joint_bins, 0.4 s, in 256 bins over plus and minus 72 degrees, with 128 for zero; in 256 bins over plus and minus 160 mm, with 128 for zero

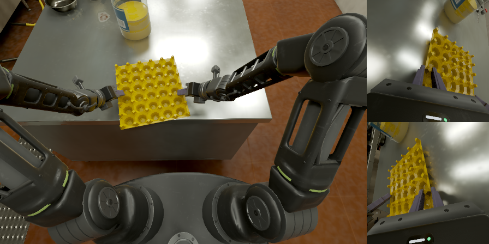R joints -9 34 -4 126 120 17 61, 529 -6 37, 45 54 -71, 18 -83 -53, 23. L joints 15 18 -9 133 129 17 45, 524 269 39, 64 -20 -74, 20 -89 41, 22. Torso joints 527. Camera 36 0 716, 46 -1 -89, -1 -100 0

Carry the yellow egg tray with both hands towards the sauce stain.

129 128 128 128 128 129 129 36 128 128 128 128 128 128 128 34 128
